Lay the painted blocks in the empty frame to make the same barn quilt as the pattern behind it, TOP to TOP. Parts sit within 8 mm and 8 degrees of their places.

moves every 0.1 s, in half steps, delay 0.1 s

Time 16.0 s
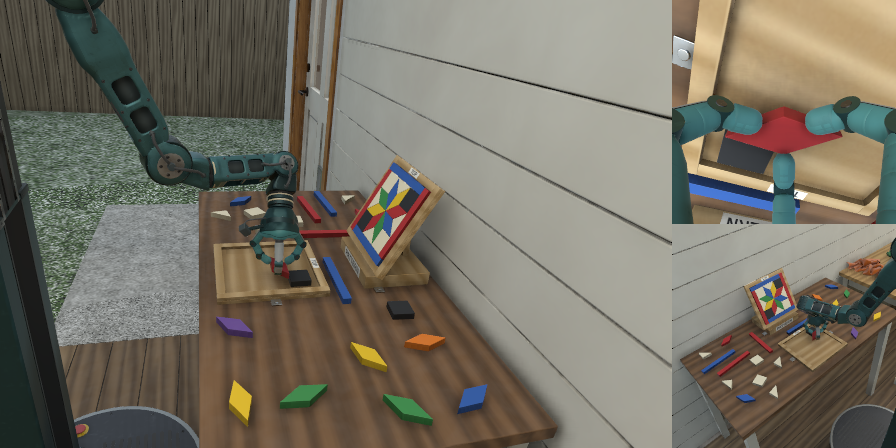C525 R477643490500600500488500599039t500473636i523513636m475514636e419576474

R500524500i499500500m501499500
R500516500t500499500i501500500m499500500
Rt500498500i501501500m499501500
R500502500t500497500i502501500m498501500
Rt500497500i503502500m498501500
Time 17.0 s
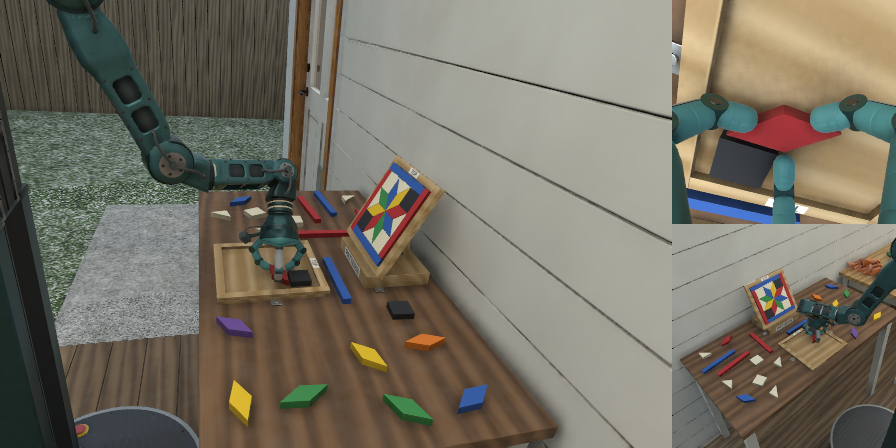C525 R477647490500600500487500599047t500468637i527516637m473516637e419575474

R522466531508520486500t500491512i508505512m491505512
R536460562512550475500i506504509
R546460589515578465500
R552456599516592456500
R552452594515596453500
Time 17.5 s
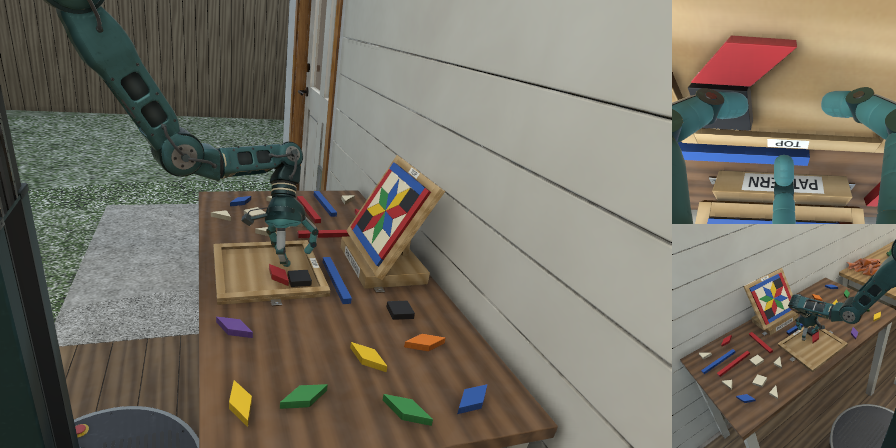C525 R486639504523597504527490596066t500459649i536521649m464521649e423572480

R543448587515596453500
R528444576515596453500t500499500
R505442563514598455500
R485442554514600460500
R465448549516600463500
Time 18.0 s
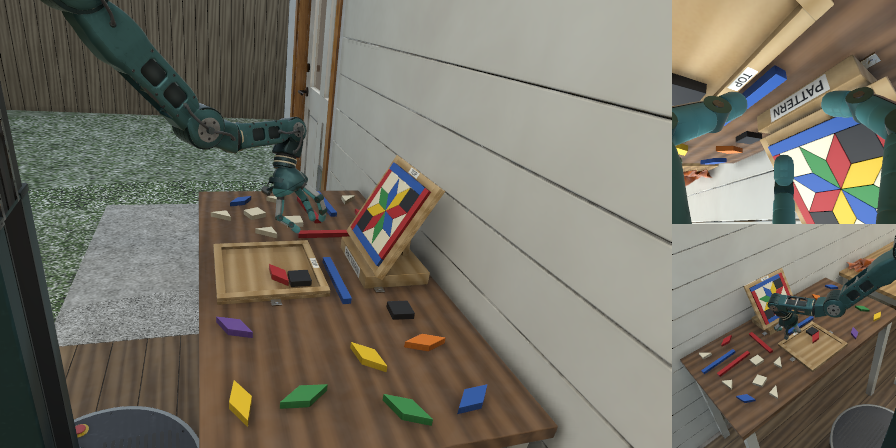C525 R493624524555581479580457542067t500459649i536521649m464521649e430562496

R454456552522598466500
R463470573538590466500
R477480600556580463500
R477484616566576469500
R466484621572576479500
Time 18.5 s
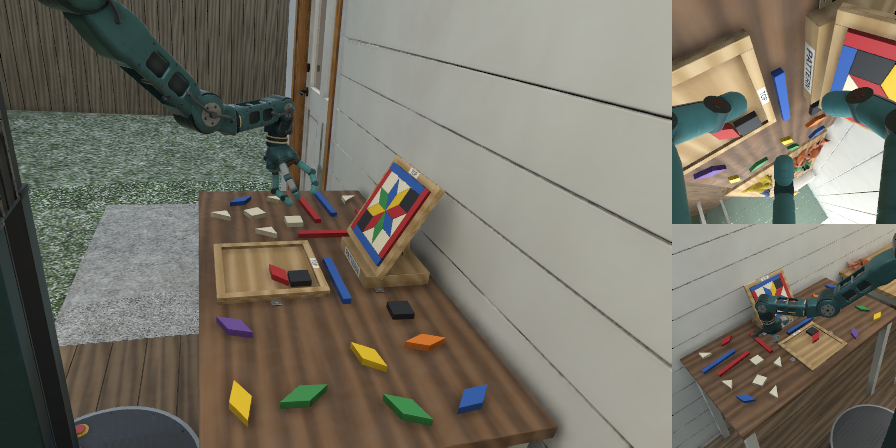C525 R484615547551577461559436450067t500459649i536521649m464521649e426556507

R449482618573574493500
R435482610569570507500
R418480599559564522500
R405480586551558531500
R402478571539550536500
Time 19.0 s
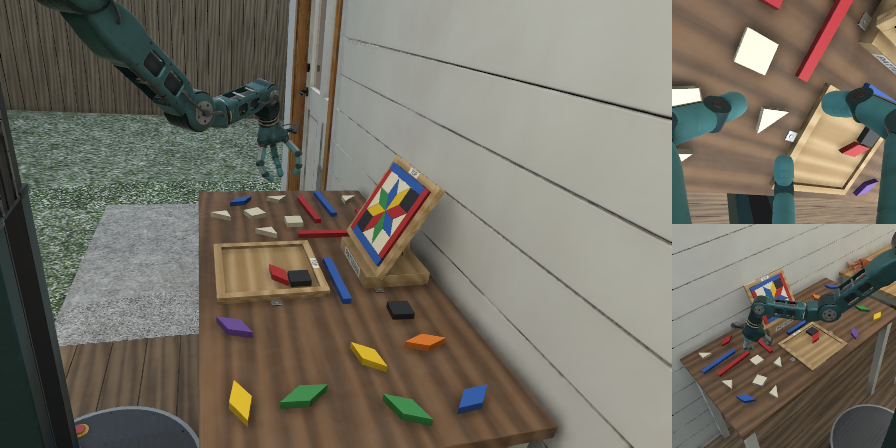C525 R467611573528594482517477404067t500459649i536521649m464521649e422556510

R408478556531542538500
R433482540520530530500
R458490525512518519500
R481494512
R494498503502502504500
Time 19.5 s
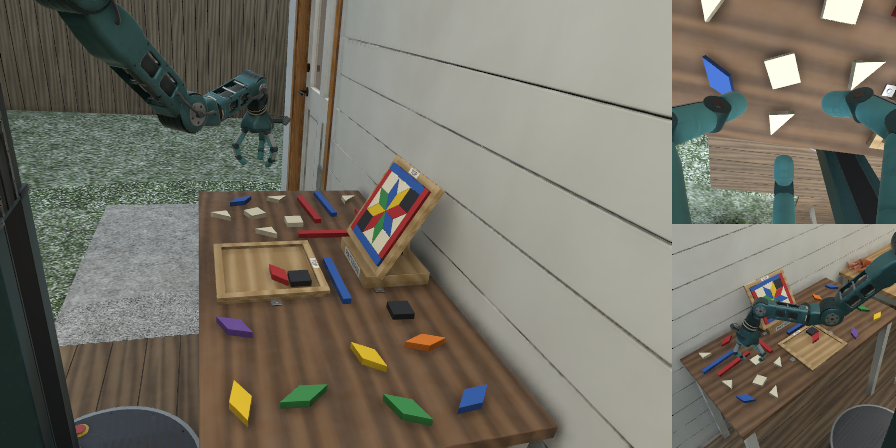C525 R449607586501600499491499400067t500459649i536521649m464521649e417558510

hold
hold
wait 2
R501504498
R501514498e500514500
R500528500e500530500
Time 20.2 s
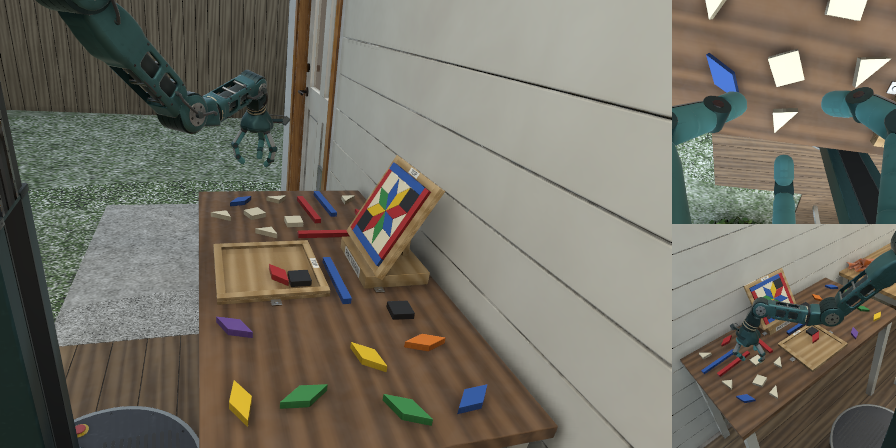C525 R448607586500600500491500400067t500459649i536521649m464521649e417558510

R500542500e500542500
R500550500e500544500
R500552500e500544500
R500548500e500544500
R500542500e500544500
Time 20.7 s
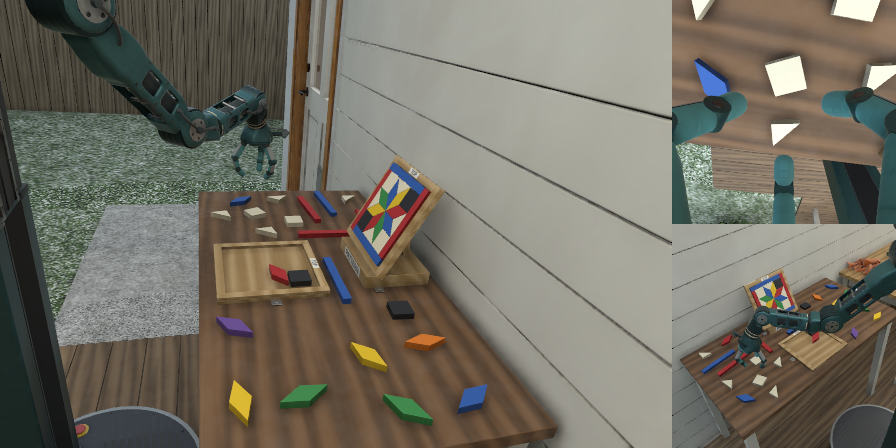C525 R448619586500600499491499400067t500459649i536521649m464521649e417570510

R500544500e500544500
R500542500e500544500
R500542500e500544500
R500542500e500544500
R500544500e500544500
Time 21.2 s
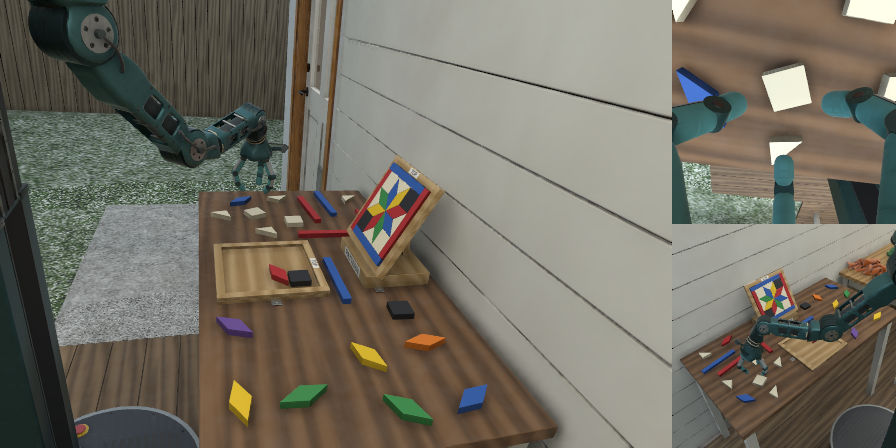C525 R448629586500600500491500400067t500459649i536521649m464521649e417579510

R500538500e500544500
R500528500e502540501
R500514500
hold
hold
